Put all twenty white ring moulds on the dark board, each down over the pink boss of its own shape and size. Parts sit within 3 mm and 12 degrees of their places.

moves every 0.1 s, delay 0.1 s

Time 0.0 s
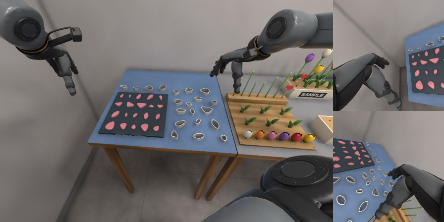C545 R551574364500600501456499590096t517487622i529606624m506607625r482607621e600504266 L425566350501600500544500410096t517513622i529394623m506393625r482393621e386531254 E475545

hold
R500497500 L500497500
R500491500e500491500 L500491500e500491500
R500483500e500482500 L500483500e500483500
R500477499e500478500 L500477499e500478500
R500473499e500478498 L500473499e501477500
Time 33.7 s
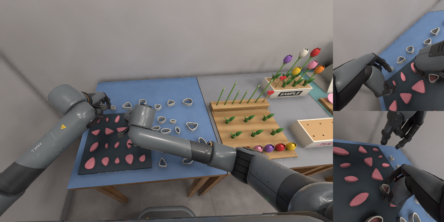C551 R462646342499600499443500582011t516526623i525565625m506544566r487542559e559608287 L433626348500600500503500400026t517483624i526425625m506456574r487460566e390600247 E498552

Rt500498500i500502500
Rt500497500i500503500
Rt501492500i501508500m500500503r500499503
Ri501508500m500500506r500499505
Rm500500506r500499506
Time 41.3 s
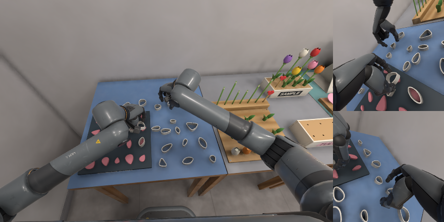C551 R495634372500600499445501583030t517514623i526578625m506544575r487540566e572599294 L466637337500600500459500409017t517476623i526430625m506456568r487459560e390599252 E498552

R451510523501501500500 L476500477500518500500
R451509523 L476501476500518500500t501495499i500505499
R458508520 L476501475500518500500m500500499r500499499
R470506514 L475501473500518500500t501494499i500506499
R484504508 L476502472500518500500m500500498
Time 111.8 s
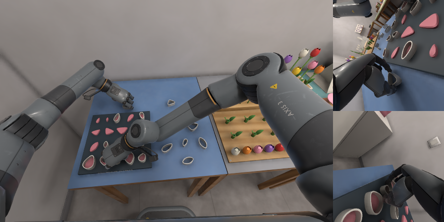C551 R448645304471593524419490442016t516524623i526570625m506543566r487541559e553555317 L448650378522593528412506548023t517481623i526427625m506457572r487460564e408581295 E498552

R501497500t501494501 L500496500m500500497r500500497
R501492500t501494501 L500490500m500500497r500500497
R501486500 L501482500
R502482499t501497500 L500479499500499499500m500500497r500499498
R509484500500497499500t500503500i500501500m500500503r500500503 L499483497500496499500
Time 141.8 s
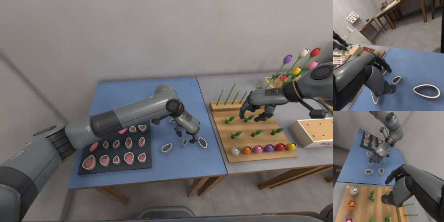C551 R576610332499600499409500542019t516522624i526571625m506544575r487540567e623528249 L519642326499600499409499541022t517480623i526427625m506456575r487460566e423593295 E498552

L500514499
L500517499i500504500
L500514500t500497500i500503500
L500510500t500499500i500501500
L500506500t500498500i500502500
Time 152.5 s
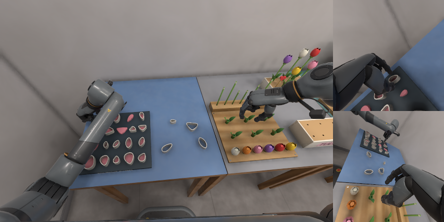C551 R576610332499600499409500542019t516522624i526571625m506544575r487540567e623528249 L414641352501600499600499497013t516474623i525433625m506456574r487459566e420614266 E498552

L521491499499508500500e515505499
L533493500500513500500
L543495500500516500500
L548496500500518500500
L548497500500518500500
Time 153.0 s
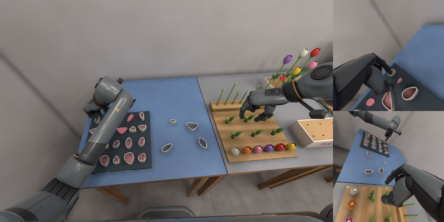C551 R576610332499600499409500542019t516522624i526571625m506544575r487540567e623528249 L427637352501600499598498480013t516474623i525433625m506456575r487459567e425616266 E498552

L548498500501518500500
L548499500501519500500e506501503
L548500500500519500500e505500505
L547500500500518500500e508499506
L548500500500518499500
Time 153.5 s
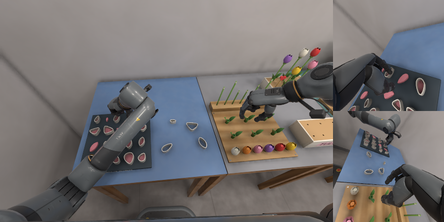C551 R576610332499600499409500542019t516522624i526571625m506544575r487540567e623528249 L456636352500600499583499445013t516474623i525433625m506456575r487459567e431616268 E498552

L548501500500519499500
L547502500500519500500
L547502500500518500500
L547503500500518499500e511496510
L548503500501518499500
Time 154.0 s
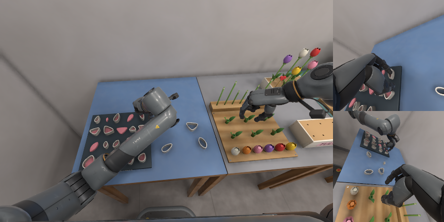C551 R576610332499600499409500542019t516522624i526571625m506544575r487540567e623528249 L481637352500600498560499420013t516474623i525433625m506456575r487459567e437615272 E498552

L548504501501518500500
L546505500500518500500
L535506500500514500500e504493512
L522506500500509499500e496492514
L509505501500504499500e493493511
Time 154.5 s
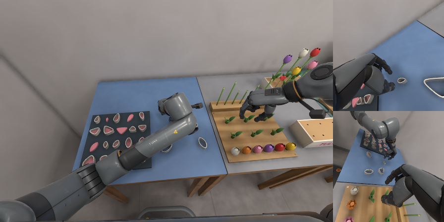C551 R576610332499600499409500542019t516522624i526571625m506544575r487540567e623528249 L503639352499600499535499406013t516474623i525433625m506456575r487459567e442613276 E498552

L502504500e493496506
L499503500e493496505
Le494496505
L500500500
hold
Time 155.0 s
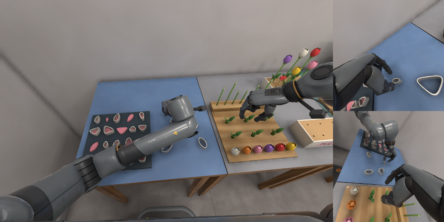C551 R576610332499600499409500542019t516522624i526571625m506544575r487540567e623528249 L505641352500600499532499405013t516474623i525433625m506456575r487459567e439610281 E498552

hold
L499507500
L499514500501501500500
L499517500
L500515500
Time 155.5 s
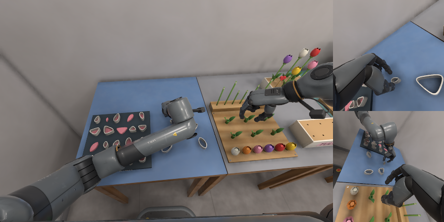C551 R576610332499600499409500542019t516522624i526571625m506544575r487540567e623528249 L505645352500600500531500405013t516474623i525433625m506456575r487459567e438611280 E498552

L500510500
L500506500
hold
hold
hold
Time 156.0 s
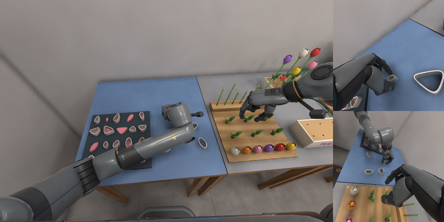C551 R576610332499600499409500542019t516522624i526571625m506544575r487540567e623528249 L505649352500600500531500405013t516474623i525433625m506456575r487459567e438611279 E498552

Lt501495500i500505500
hold
hold
Lt500496500i500505500
Lt500497500i500505500
Lt500496500i500505500
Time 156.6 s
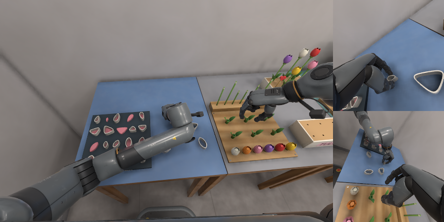C551 R576610332499600499409500542019t516522624i526571625m506544575r487540567e623528249 L505649352500600500531500405005t517469623i525438625m506456575r487459567e438611279 E498552

Lt500498499i500503499
Lt501494498i500506497m500500497r500500497
L500498500
L500493500t501492498i499507498m500500497r500500497
L500486500m500500497r500500497
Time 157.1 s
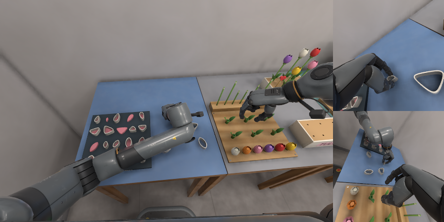C551 R576610332499600499409500542019t516522624i526571625m506544575r487540567e623528249 L505649352500600500531500405003t517468623i525441624m506456573r487459565e438611279 E498552

L500479500m500500497r500500497
L496479500500502500500m500500497r500500497
L489485500500505500500e485497502
L479492500500510500500m500500497r500499497
L471494501500515500500
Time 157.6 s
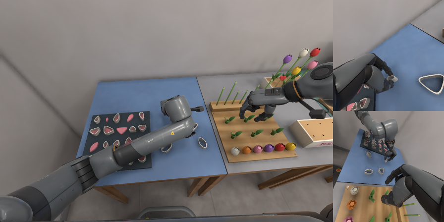C551 R576610332499600499409500542019t516522624i526571625m506544575r487540567e623528249 L502640352500600500526500403002t516467623i525441625m506456568r487459560e432610280 E498552

L467495501500517500500
L465496502500518500500t502493499m500499498r500499499
L465497501500518500500
L465497501500518500500e458487487
L466498502500518500500e460484488
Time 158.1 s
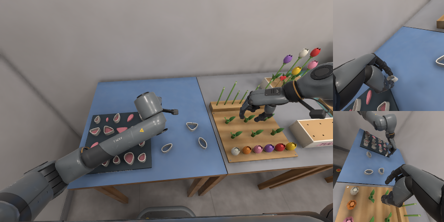C551 R576610332499600499409500542019t516522624i526571625m506544575r487540567e623528249 L486638353500600500497500400003t516467624i525441625m506455565r487458558e415608274 E498552

L465498502500518500500
L466498501500518500500
L466498501500518500500
L466500501500518500500
L465500502500518500500
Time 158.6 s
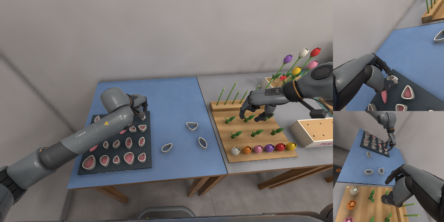C551 R576610332499600499409500542019t516522624i526571625m506544575r487540567e623528249 L466637354500600500461500408003t516467624i525441625m506455565r487458558e393595266 E498552

L465500502500518500500
L465500502500518500500
L465501501500518500500
L465501502500518500500
L465502501500518500500
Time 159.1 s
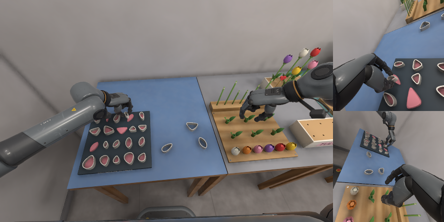C551 R576610332499600499409500542019t516522624i526571625m506544575r487540567e623528249 L448637354500600501433500426003t516467624i525441625m506455565r487458558e381581263 E498552

L466501502500519500500
L466502501500519500500
L466504501499518500500
L471505501499516500500t503493498
L480505501500512500500
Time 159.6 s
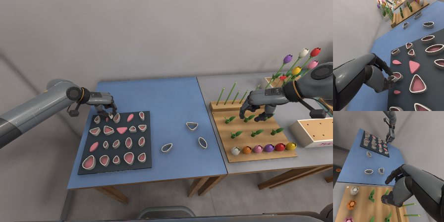C551 R576610332499600499409500542019t516522624i526571625m506544575r487540567e623528249 L429639355500600500412500452003t516467624i525441625m506455565r487458558e379575264 E498552

L489505500500507500500
L496504500
L500503500
hold
L500502500
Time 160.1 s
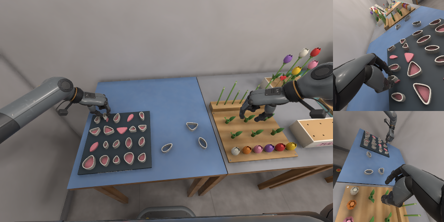C551 R576610332499600499409500542019t516522624i526571625m506544575r487540567e623528249 L425641355501600500408501460003t517467624i525440625m506455565r487458558e380576265 E498552

hold
hold
hold
L500504500
L500509500500499499500
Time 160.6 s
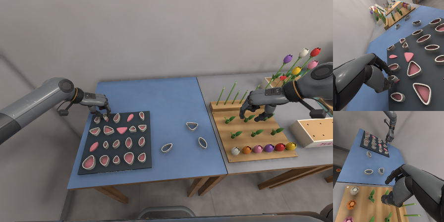C551 R576610332499600499409500542019t516522624i526571625m506544575r487540567e623528249 L425642355501600500408501460003t517467624i525440625m506455565r487458558e380576265 E498552

L500511500
L499510500
L500507500
L500504500
hold
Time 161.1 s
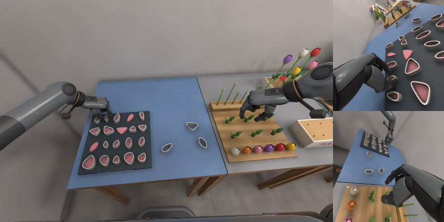C551 R576610332499600499409500542019t516522624i526571625m506544575r487540567e623528249 L425646355502600500409501459003t517467624i525440625m506455565r487458558e381578265 E498552

hold
L500500499
hold
L500500500t501495499i500506498
Lt500498500i500502500
Lt500501500i500499500
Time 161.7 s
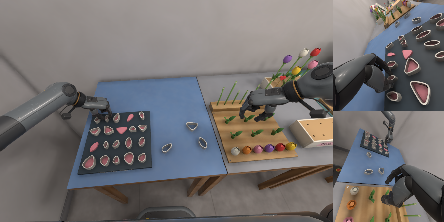C551 R576610332499600499409500542019t516522624i526571625m506544575r487540567e623528249 L425646355501600500409501459003t517468624i525440625m506455565r487458558e381579265 E498552

Lt500501500i500499500
Lt500502500i500498500
Lt500502500i500498500
Lt500504500i500495500m500500502r500501501
Lm500501505r500501505
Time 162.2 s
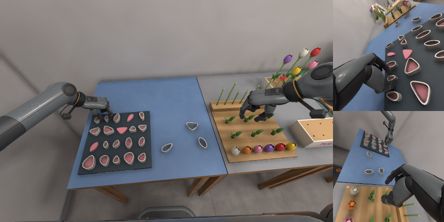C551 R576610332499600499409500542019t516522624i526571625m506544575r487540567e623528249 L425646355501600500409501459008t517471624i525437625m506455565r487458558e381579265 E498552

Li500498500m500500506r500502506
Lm500500506r500501506
L500499500m500500505r500501504
L500496500r500500503
L500491500m500500502
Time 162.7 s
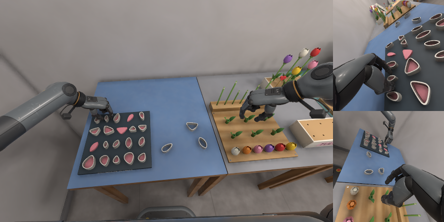C551 R576610332499600499409500542019t516522624i526571625m506544575r487540567e623528249 L425646355501600500409501459011t517473624i525435625m506456573r487460565e381579265 E498552

L500484500
L502480499m500500501
L511484498499497500500
L523490498499492500500e497493499
L538494496500487500500e499497499
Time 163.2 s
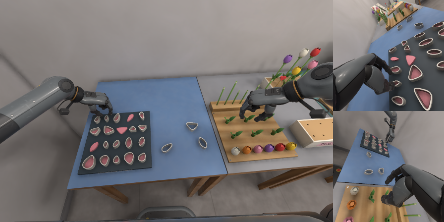C551 R576610332499600499409500542019t516522624i526571625m506544575r487540567e623528249 L430638355501600499411501454011t517473624i525435625m506456575r487460566e380575264 E498552

L549495494500483500500
L555497493500482500500
L555498493500482500500
L555498494500482500500
L555499494499481499500
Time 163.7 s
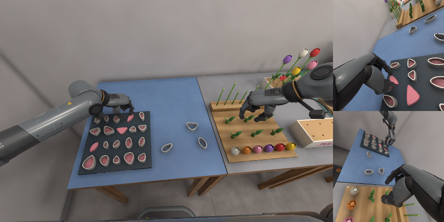C551 R576610332499600499409500542019t516522624i526571625m506544575r487540567e623528249 L458637352500600499430500429011t517473624i525435625m506456575r487460566e384583266 E498552

L555499494500481499500
L554500494500481500500
L554500494500481501500
L554501495500481501500
L554502494500482500500
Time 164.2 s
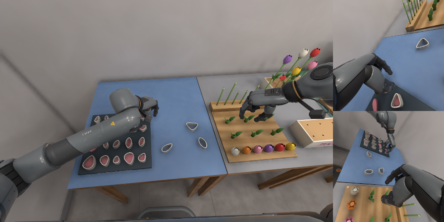C551 R576610332500600499409500542019t516522624i526571625m506544575r487540567e623528249 L484637349500600499456499410011t517473624i525435625m506456575r487460566e399597273 E498552

L554502494500482500500
L555503494500481501500
L555504494500481501500
L555505493500482500500e558506514
L552506494500483500500e556501511
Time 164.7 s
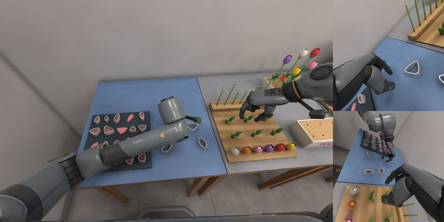C551 R576610332500600499409500542019t516522624i526571625m506544575r487540567e623528249 L516638346500600498492498400011t517473624i525435625m506456575r487460566e434608283 E498552

L539506496500487500500
L525506497500491500500
L512505498
L504504499500499500500
hold
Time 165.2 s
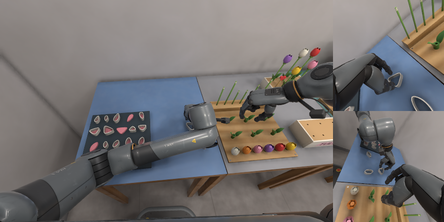C551 R576610332499600499409500542019t516522624i526571625m506544575r487540567e623528249 L529641344500600498507498400011t517473624i525435625m506456575r487460566e448608284 E498552

L499501500
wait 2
Lt500501500i500499500
Lt500507500i501493500
Lt500512500i501488500
Lt500512500i501488500
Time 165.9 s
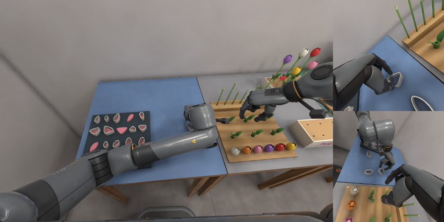C551 R576610332499600499409500542019t516522624i526571625m506544575r487540567e623528249 L528641344500600498507498400017t517476624i525431625m506456575r487460566e448608284 E498552

hold
hold
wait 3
L500500500
L500501500
L500504501
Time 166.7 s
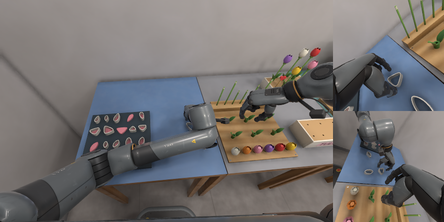C551 R576610332499600499409500542019t516522624i526571625m506544575r487540567e623528249 L528642344500600498507498400031t517486624i526421625m506456575r487460566e448608284 E498552

L499507502501499500500
L499510502
L499511501
L500511500
L500510500
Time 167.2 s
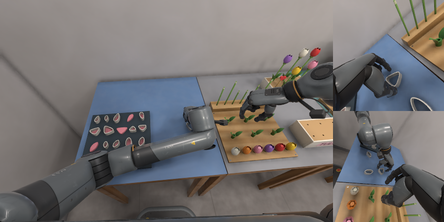C551 R576610332499600499409500542019t516522624i526571625m506544575r487540567e623528249 L528646345500600499508499400031t517486624i526421625m506456575r487460566e448608283 E498552

L500508500
L500505500
hold
L500501500
hold
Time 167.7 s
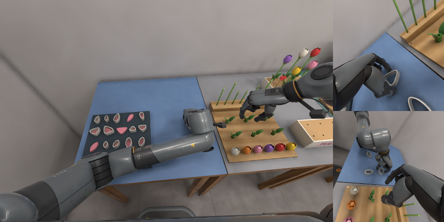C551 R576610332499600499409500542019t516522624i526571625m506544575r487540567e623528249 L528649345500600499508499400031t517486624i526421625m506456575r487460566e448609282 E498552

hold
Lt500496500i500504500
Lt500493500i499506500
Li499506500
Lt500495500i499507500
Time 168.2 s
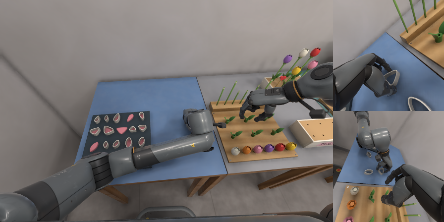C551 R576610332499600499409500542019t516522624i526571625m506544575r487540567e623528249 L528649345500600499508499400024t517481624i526426626m506456575r487460566e448609282 E498552

Lt500496500i499507500
Lt500497499i499505499
Lt501493499i500507498m500500497r500500497
hold
L500499499t501491498i499508498m500500497r500500497
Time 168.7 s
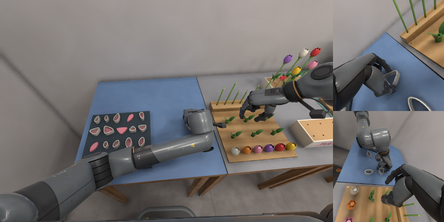C551 R576610332499600499409500542019t516522624i526571625m506544575r487540567e623528249 L528649345500600499508499400022t516481624i526429625m506456573r487460564e448609282 E498552

L500495499m500500497r500500497
L500489500t501491499m500500497r500500497
L500482500
L498478500t502492499m500500497r500500497e498496506
L488481499500499500500e490498503
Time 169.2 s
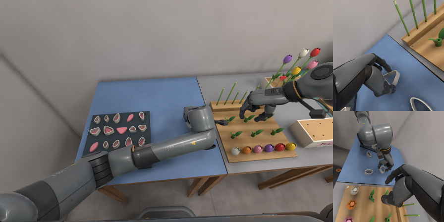C551 R576610332499600499409500542019t516522624i526571625m506544575r487540567e623528249 L528642345500600499508499400021t516480624i526429625m506456569r487459560e448608284 E498552

L475487499500498500500e480502498
L460492497499497500500m500500497r500499499
L449494496499497500500
L444495496500496500500
L443496496500496500500e457503482
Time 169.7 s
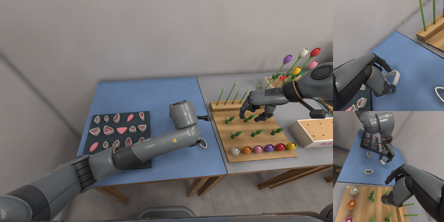C551 R576610332499600499409500542019t516522624i526571625m506544575r487540567e623528249 L507637343501600499513499401021t516480624i526429625m506456565r487459558e432611278 E498552

L444498496500496501500e458500481
L444499496500496501500e459498478
L444499496499496501500e461496476
L444500496499496500500e462494474
L444502496500496500500e463492472
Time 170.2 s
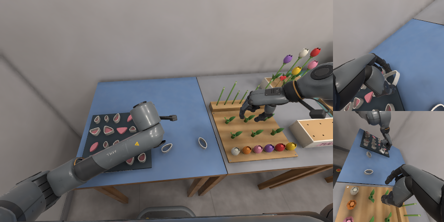C551 R576610332499600499409500542019t516522624i526571625m506544575r487540567e623528249 L476637341501600498520498402021t516480624i526429625m506456565r487459558e410609266 E498552

L444503496500496501500e465489470
L444503496500496501500e468487470
L447504496500496500500e471485470
L459506496499497500500
L473507498500498501500
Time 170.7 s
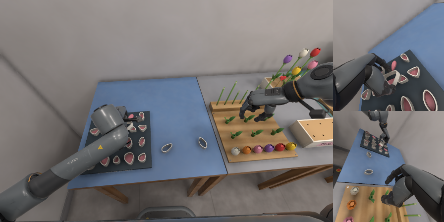C551 R576610332499600499409500542019t516522624i526571625m506544575r487540567e623528249 L449639339501600498526498404021t516480624i526429625m506456565r487459558e394603250 E498552

L487506499500499501500
L496504500
L500503500
hold
hold
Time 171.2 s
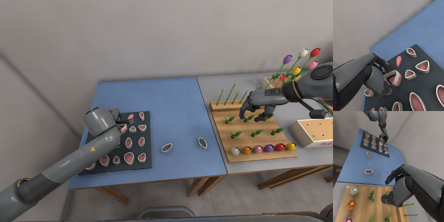C551 R576610332499600499409500542019t516522624i526571625m506544575r487540567e623528249 L445641339500600498527498404021t516480624i526429625m506456565r487459558e392602248 E498552

Lt503492499r500499500
hold
hold
L501503501501496500500
L501506501501493501500
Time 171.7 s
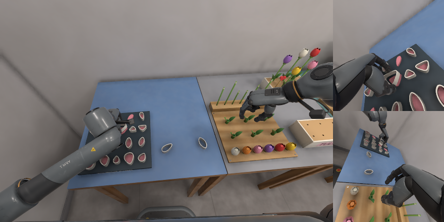C551 R576610332499600499409500542019t516522624i526571625m506544575r487540567e623528249 L446642339500600499529499404021t517480624i526429625m506456565r487458558e393603248 E498552

L501507501
L501507501500498500500
L500507500
L500506499
L500505500
